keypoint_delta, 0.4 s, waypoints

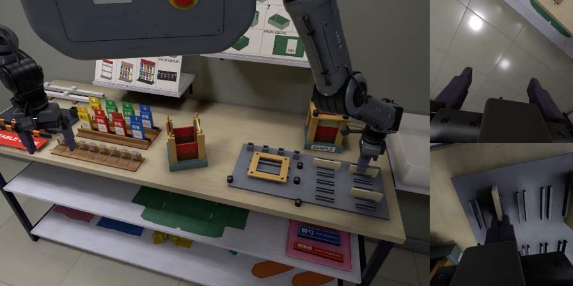R 512 729 798, 0 100 0, -29 0 -96, 5. L -446 505 645, 0 100 0, 99 0 12, 94. Base. Camera 1555, -1 61 79, 100 1 0

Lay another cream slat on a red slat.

R494463503496500495500500504 L500499500 B500500500
